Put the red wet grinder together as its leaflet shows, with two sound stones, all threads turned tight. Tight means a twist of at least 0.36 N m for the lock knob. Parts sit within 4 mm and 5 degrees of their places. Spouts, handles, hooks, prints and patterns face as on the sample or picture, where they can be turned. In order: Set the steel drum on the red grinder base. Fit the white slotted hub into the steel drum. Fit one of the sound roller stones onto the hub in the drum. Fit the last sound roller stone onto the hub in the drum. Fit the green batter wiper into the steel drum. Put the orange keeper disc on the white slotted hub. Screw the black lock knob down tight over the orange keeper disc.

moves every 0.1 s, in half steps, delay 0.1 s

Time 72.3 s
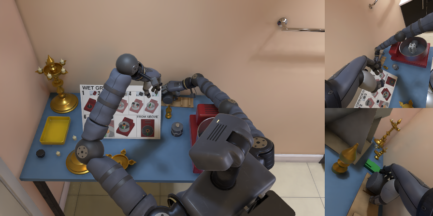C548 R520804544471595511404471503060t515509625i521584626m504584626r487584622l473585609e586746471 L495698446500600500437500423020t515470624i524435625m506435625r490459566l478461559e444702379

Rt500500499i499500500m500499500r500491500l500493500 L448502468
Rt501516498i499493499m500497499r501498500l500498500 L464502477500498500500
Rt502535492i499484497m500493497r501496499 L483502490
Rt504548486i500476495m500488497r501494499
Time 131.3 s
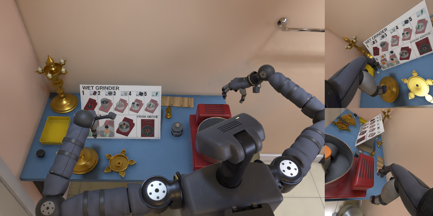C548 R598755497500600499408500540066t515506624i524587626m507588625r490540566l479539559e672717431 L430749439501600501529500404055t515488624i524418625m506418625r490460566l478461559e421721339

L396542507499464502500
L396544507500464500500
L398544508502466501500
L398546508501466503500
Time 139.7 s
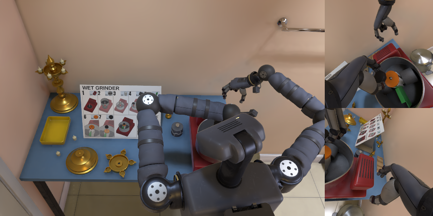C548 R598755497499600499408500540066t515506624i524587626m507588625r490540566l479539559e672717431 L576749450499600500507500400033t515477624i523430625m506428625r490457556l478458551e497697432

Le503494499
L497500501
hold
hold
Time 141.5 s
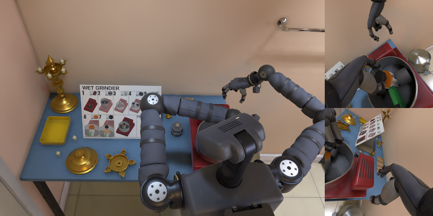C548 R598755497500600499408500540066t515506624i524587626m507588625r490540566l479539559e672717431 L577754450500600501506501400033t515477624i524430625m506428625r490457556l478458551e498699433

L500502500500554500500t502476493m500512496
L500502500500568500500t502473491i498513496m500514495
L500502500500572500500t502469489i498514496m500515495e436518492
L500500500500574500500t502468489i498515496
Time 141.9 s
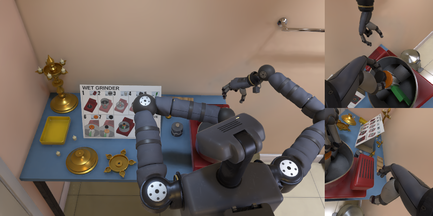C548 R598754497500600499408500540066t515506624i524587626m507588625r490540566l479539559e672717431 L577754450500600500468500405032t515477624i524431625m507428625r490457556l478458551e486702432

L500500500500574500500
L501502503498572499500
L501502503499570497500
L502500501501572498500
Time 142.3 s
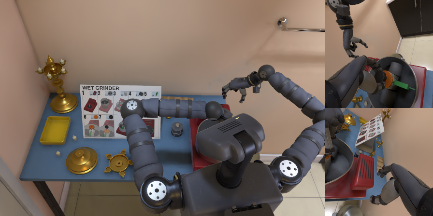C548 R598754497500600499408500540066t515506624i524587626m507588625r490540566l479539559e672717431 L577754450499600500424499435032t515477624i524431625m507429625r490457556l478458551e477708430

L502500501501568498500
L503496504500542500500
L504492502500516500500
L504492502
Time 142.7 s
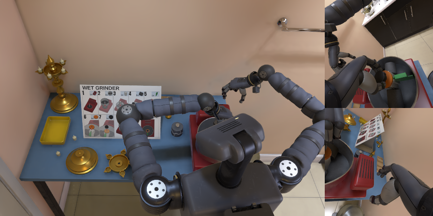C548 R598754497500600499408500540066t515506624i524587626m507588625r490540566l479539559e672717431 L576754450499600500405499468032t516477624i524431625m507429625r490457556l478458551e475713430

hold
hold
L516496534501494498500t500482496i499507499m499507498e519494506
L530500562501488498500t500501500i500501500m500501500e539494512
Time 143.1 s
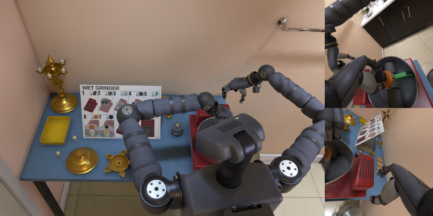C548 R598754497500600499408500540066t515506624i524587626m507588625r490540566l479539559e672717431 L577754451499600499405499468033t519481625i524433625m507432624r490457556l478458551e476713431

L547500560503486499500t497498499i500496500m500495501
L566504529500486500500t498494499i500492501m501491502
L560502490500486500500t503496499i500493500m500493500
L539500462500486500500t504503500i500491500m500491500r500501502l500501501
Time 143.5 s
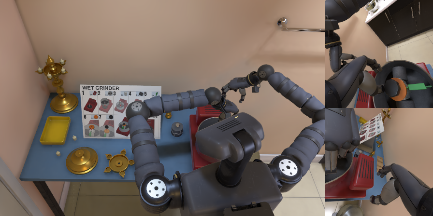C548 R599755498499600499408500540066t515506624i524587626m507588625r490540566l479539559e672717431 L588755459500600500409500459039t512481624i524428625m507426625r490457556l478458551e486711434

L504498450501486498500t504509500i500491500m500492500r500503503l500502505
L476500455500486500500t504511501r500501505l500501504
R495500502 L454504475500484500500t503514501r500501503l501502504
L444504502499484502500t499515501m499500500r500500502l501501504e455490487
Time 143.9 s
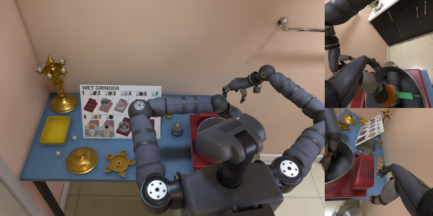C548 R598754497499600499408500540066t515506624i524587626m507588625r490540566l479539559e672717431 L586754450500600500413500451049t521483624i524419625m507419625r490459560l478460555e484709433

L451502528500486500500t495513500r500500502l501501504e463494489
L470500547500486500500t492509499r500500502
R502500501 L499502552500486500500t490503499r500500502
L525502546499486502500t491496500r500500502l500500501
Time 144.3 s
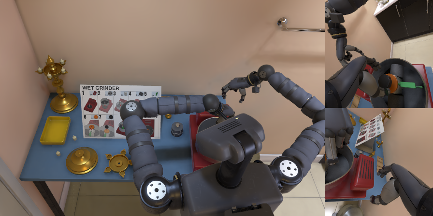C548 R597754497500600499408500540066t515506624i524587626m507588625r490540566l479539559e672717431 L579754457500600500419500442066t517500624i524419625m506419625r490459563l479461559e480708431

L543502521500488500500t494492500r500500502
L550502496500488500500t500489500r500500502
L536500467500486500500t507488501
L516500450500484500500t514489502r500501501
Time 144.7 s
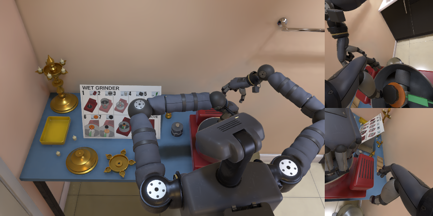C548 R598755498500600499408500540066t515506624i524587626m507588625r490540566l479539559e672717431 L586755459499600500424500436052t499487622i524419625m506419625r490459565l478461559e488707433

L489500446500484500500
L465502456500484500500t516508503e471486491
L448504487500484500500t513518503e458490489
L443506521500484500500t506524503
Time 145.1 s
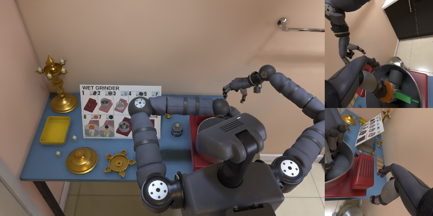C548 R599754497499600499409500540066t515506624i524587626m507588625r490540566l479539559e673717431 L583754452500600500430500429038t524472622i524419625m506419625r490460566l479461559e484704432

R492502502 L458506548499484502500t497524502
L484506559499484502500t492518501
L516508550500486500500t489505501
L539506533502486501500t488493501
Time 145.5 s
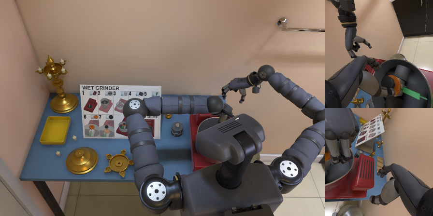C548 R597754496500600499408500540066t515506624i524587626m507588625r490540566l479539559e672717431 L579754459500600499437499422077t532511622i524419625m506419625r490460566l479461559e483705432

R506502506 L545506509504486500500t486482502
L541506493504484500500t488472502
R508506507500502500500 L516506479503484499500t486470501e519484499
L484506471502486501500t486475498
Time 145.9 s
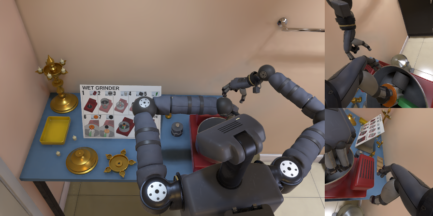C548 R599755497499600499409500541066t515506624i524587626m507588625r490540566l479539559e673717431 L587755456500600499445499416059t521493624i524419625m506419625r490460566l479461559e491703433

R494498499 L454500475503486499500t487482497
L442498493503486499500t487490498
L447500526500486500500t484498499
R495502504 L457500554501486503500t481499499
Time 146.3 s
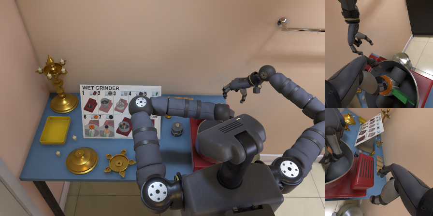C548 R599754496500600500409500541066t515506624i524587626m507588625r490540566l479539559e673717431 L579755453501600500453500412053t521487624i524419625m506419625r490460566l479461559e485702432

L483502564501486503500t481492498
L517502557500486500500t490485498
L544504524500486500500t503498501e550496509
R506498497 L548500492502486501500t510506502e552488505
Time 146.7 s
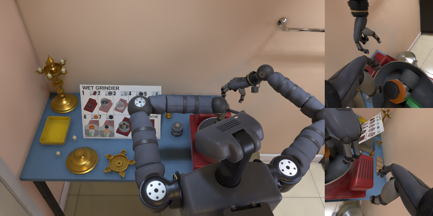C548 R598755498500600499409500541066t515506624i524587626m507588625r490540566l479539559e672717431 L580755463500600499462499407045t503480622i524419625m506419625r490460566l479461559e490703433

L529496468502488501500t511508502
L508500452500488500500t511510502
L481504451500486500500t510516502
L458504461500486500500t505520502
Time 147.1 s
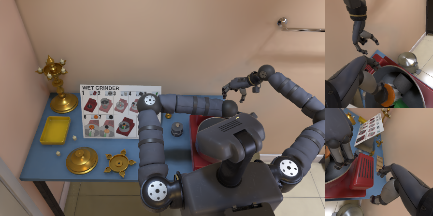C548 R599755498500600499409500541066t515506624i524587626m507588625r490540566l479539559e672717431 L584755456500600500471500404043t520477623i524419625m506419625r490460566l479461559e495700433

L444502490500486500500t498518501
L443502517500488500500t493513500
L462504541500488500500t492506500
R499502502 L488504551502486501500t491498500e504498500
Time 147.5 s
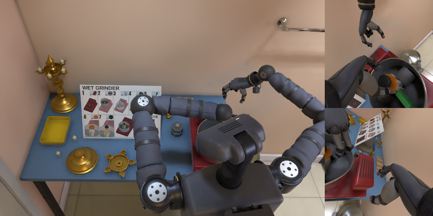C548 R598754497500600500409500541066t515506624i524587626m507588625r490540566l479539559e672717431 L574755457500600499480500402068t521502624i524419625m506419625r490460566l479461559e488701432

L518502546502486501500t491491500
L540502531502486501500t498485500
L548502504501486498500t508484501
L544502474501484498500t517486502
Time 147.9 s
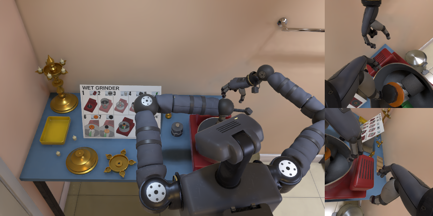C548 R597755497500600499409500541066t515506624i524587626m507588625r490540566l479539559e672717431 L578755464499600500489500401054t496488621i524419625m506419625r490460566l479461559e495700432

R506498497 L525502450501484498500t522494503
L500502441500486500500t522507504
L468506455500486500500t515518504
R495498497 L444506481500484500500t505524503e466492495
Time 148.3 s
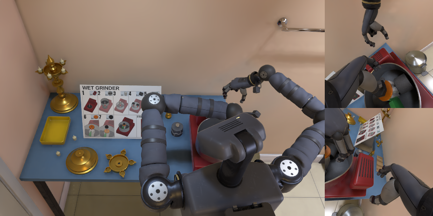C548 R599755497500600499409500541066t515506624i524587626m507588625r490540566l479539559e673717431 L580755455500600500498500400040t526474623i524419625m506419625r490460566l479461559e497699433

L442504514500486500500t498521501
R492500502500498500500 L455504537499488502500t491515501
L482504550t488503501
R498502504 L509504550501496503500t483493501
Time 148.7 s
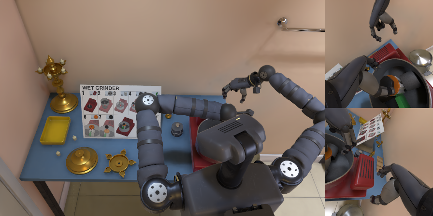C548 R598754496499600500408500540066t515506624i524587626m507588625r490540566l479539559e672717431 L574755458501600499505499400074t534508622i524419625m506419625r490460566l479461559e493699432

L527504538t484483502
L533504518t483476502
L527506488t482476500
R499500502 L517504457t484479499e522490498
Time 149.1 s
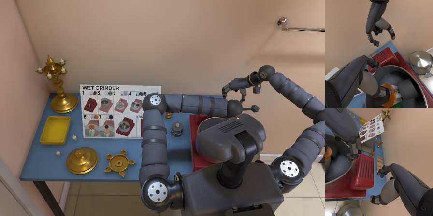C548 R598755497499600499408500540066t515506624i524587626m507588625r490540566l479539559e672717431 L581755461500600499507499400059t520493624i524419625m506419625r490460566l479461559e501700433

L489498441t488484498
L464498441t490493498
L463498464t489501499
Lt489502499
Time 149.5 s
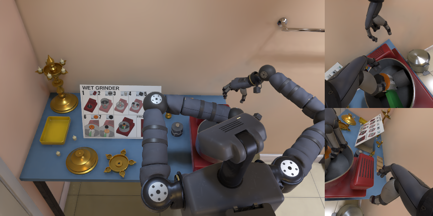C548 R598754497499600500408500540066t515506624i524587626m507588625r490540566l479539559e672717431 L577755450500600500507500400045t509479622i524419625m506419625r490460566l479461559e499698432

L490500501t495503500
Lt499505501
Lt506506502
Lt508506501
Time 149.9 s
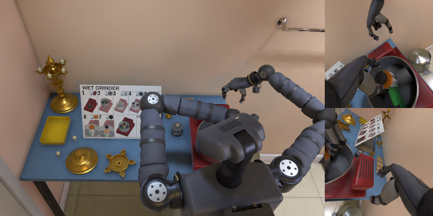C548 R598755497499600500408500540066t515506624i524587626m507588625r490540566l479539559e672717431 L577755451500600500507500400050t507484623i524419625m506419625r490460566l479461559e498698432

Lt507504501
Lt504502500
Lt502495500i500504500m500504500
Lt501487500i500512500m500511500
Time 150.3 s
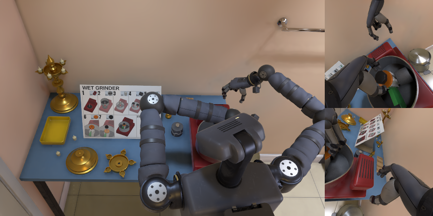C548 R598754497500600500408500540066t515506624i524587626m507588625r490540566l479539559e672717431 L577755450500600500507500400052t515487624i524420625m506420625r490460566l479461559e498698432

L501502498i500512500m500511500
Lt500489500i500512500m500511500
Lt500501500i500508500m500505500
Lt501485496i499507498m500507497r500500499l500500499
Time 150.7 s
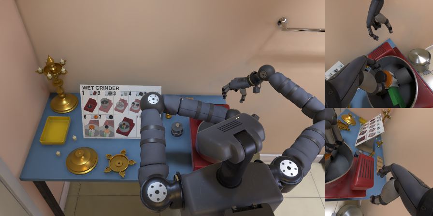C548 R598754497500600500408500540066t515506624i524587626m507588625r490540566l479539559e672717431 L577755450500600500507500400035t515480625i524431626m506429626r490460566l479461559e498698432

Lt503467489i498514495m500514494r500500497l501500497
Lt505454480i497519492m499519491
Lt505456481r500500497l501499497
Lt505456481i497522493m499522491r500500497l501499497
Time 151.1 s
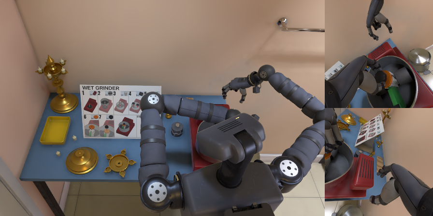C548 R598754497500600500408500540066t515506624i524587626m507588625r490540566l479539559e672717431 L577755450500600500506500400031t515477624i523431625m505429625r490460563l479461556e498698432

L497500501500504500500
L497500501500524500500r500500497l500500498
L497502501500546500500r500499497l500500498
L497502501500558500500
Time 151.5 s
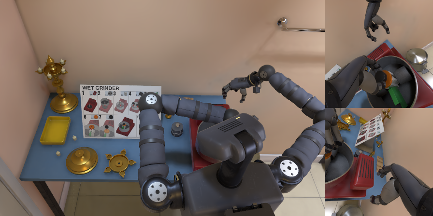C548 R598754497499600500408500540066t515506624i524587626m507588625r490540566l479539559e672717431 L577755450500600500489499401031t517477624i523431625m505430625r490460559l479460554e493699432

L499502502500560500500e447510494
L499502502501560498500t501456480i498523492r499499498l500499499
L500500500501560498500
L500502500500560500500
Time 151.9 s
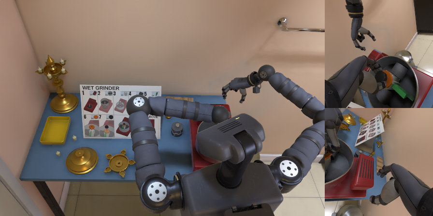C548 R598754497499600500408500540066t515506624i524587626m507588625r490540566l479539559e672717431 L577755450500600500449500414031t519477624i524431625m505431625r490459557l479459552e483702431

L501500503500556500500t499456480r500499499l500499499
L501500503501536498500
hold
hold
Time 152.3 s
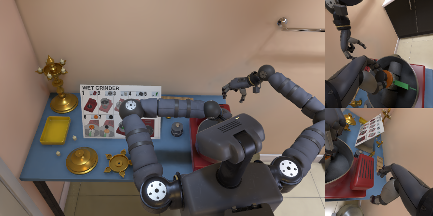C548 R598754497500600500408500540066t515506624i524587626m507588625r490540566l479539559e672717431 L577755450500600500428500431031t520477624i524431625m504431625r490458556l478458551e478706430

Lt497456480r500499500
L502500501500506500500
L502500501500522500500
L502500501500542500500t496456480
L501500503501552498500
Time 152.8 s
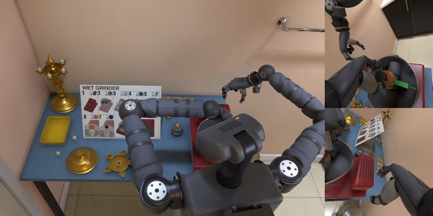C548 R598754497500600500408500540066t515506624i524587626m507588625r490540566l479539559e672717431 L577755450499600500421499438031t520477624i524431625m504431625r490457556l478458551e476707430

L501500503501550498500e487524500
L502500501500534500500t494456480m501519492
L502500501
Lt491456480
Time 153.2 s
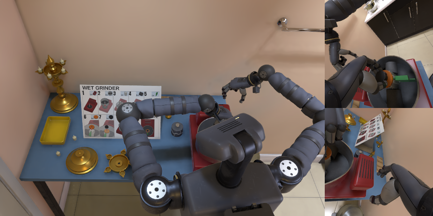C548 R598754497500600500408500540066t515506624i524587626m507588625r490540566l479539559e672717431 L577755450499600500408499462031t522477624i524431625m504432624r490457556l478458551e475710430

hold
L502500501501508498500t490456480
L502502501500532500500
L502502501500554500500t489456480
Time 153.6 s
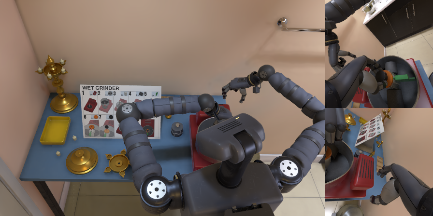C548 R598754497500600500408500540066t515506624i524587626m507588625r490540566l479539559e672717431 L577755450500600500405500470030t522477624i524431625m504432625r490457556l478458551e475712430

L502500501498544499500
hold
hold
hold
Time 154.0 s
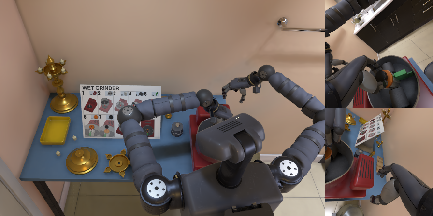C548 R598754497500600500408500540066t515506624i524587626m507588625r490540566l479539559e672717431 L577755450500600500401500487030t523477624i524431625m504433625r490457556l478458551e476715431

L501502498500518500500
L501500498500530500500
L502500501500524500500
hold
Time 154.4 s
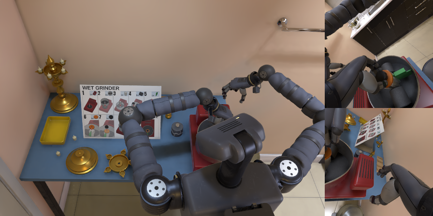C548 R598754497500600500408500540066t515506624i524587626m507588625r490540566l479539559e672717431 L577755450500600500400500498030t524477624i524431625m504433625r490457556l478458551e477717431

hold
hold
L501500498500490500500t492464487i498517495m502515494e496488498
L501498498500478500500t495488498i499506499m501505499e493480496
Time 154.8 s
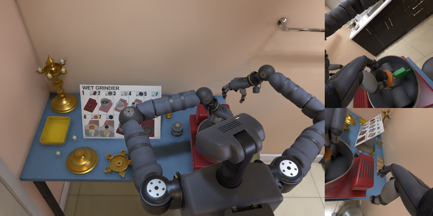C548 R598754497500600500408500540066t515506624i524587626m507588625r490540566l479539559e672717431 L577755450500600500400500494030t524477624i524431625m504433625r490457556l478458551e476716431

L500498500500484500500t500501500i500499500m500499500
Lt501502500i500498500m499498500
Lt501502499i500497499m499497499
L501500498t500503500i500496500m499496500
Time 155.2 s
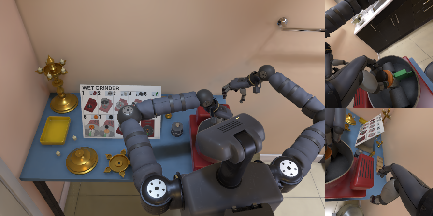C548 R598754497500600500408500540066t515506624i524587626m507588625r490540566l479539559e672717431 L577755450500600501401500487036t525480624i524428625m503430625r490457556l478458551e475715431

Lt495509500i500491500m501491500r500501502l500501501
Lt493507500i500493500m502492500r500502506l501502505
L500500500t493504500i500496500m503494500r500501504l500501504
L500492500t495503500i500496500m502494500r500501503l500501503
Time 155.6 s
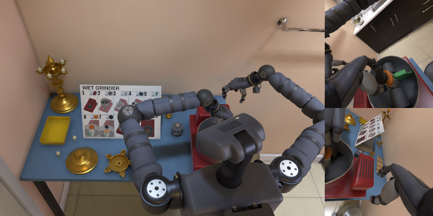C548 R598754497500600500408500540066t515506624i524587626m507588625r490540566l479539559e672717431 L577755450500600500401500487051t518487624i524421625m505422625r490459561l478460555e476715431

L500474500499498502500t497510500i500489500m501488500r500500502l500500502
L494450499
L480426496500500500500t499507500r500500502e485460490
L455422491r500500502l500500502e463462480
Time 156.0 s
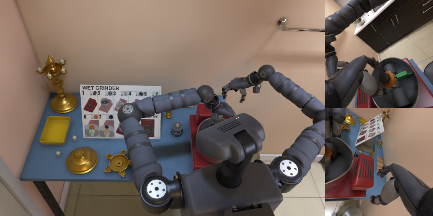C548 R598754497499600500408500540066t515506624i524587626m507588625r490540566l479539559e672717431 L574743450500600500401500487072t515497624i524410625m506410625r490459563l478460557e475710430

L421438486r500500502e433480468
L398458483r500500502e414496458
L391466482l501500501e415498451
L401472480r500501501
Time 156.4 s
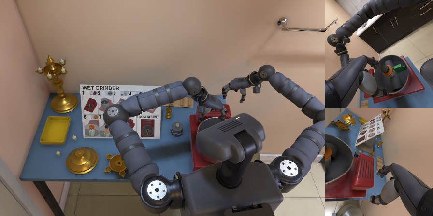C548 R598755497500600500408500540066t515506624i524587626m507588625r490540566l479539559e672717431 L553734446500600501401500487072t515497624i524410625m506410625r490459565l478460559e459707422

L426478485r500501501
L455486491l500501501
L479494497
hold
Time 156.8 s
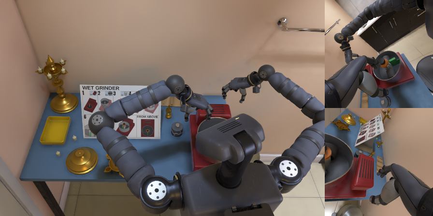C548 R598754497500600500408500540066t515506624i524587626m507588625r490540566l479539559e672717431 L545731444500600500401500487072t515497624i524410625m506410625r490460566l479461560e451708416

hold
hold
hold
hold
